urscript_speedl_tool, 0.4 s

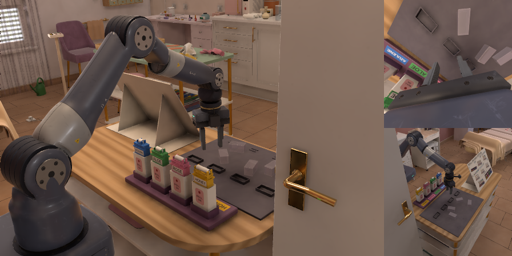R 38 537 1164, 0 100 0, 96 0 26, 46. Base. Camera 647, -2 38 93, 100 5 0

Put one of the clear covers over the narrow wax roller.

speedl(in_tool([0.131, 0.120, 0.092, 0.00, 0.01, 0.42]), a=5)
rq_move(148)
set_base([0.000, 0.000, 0.000])
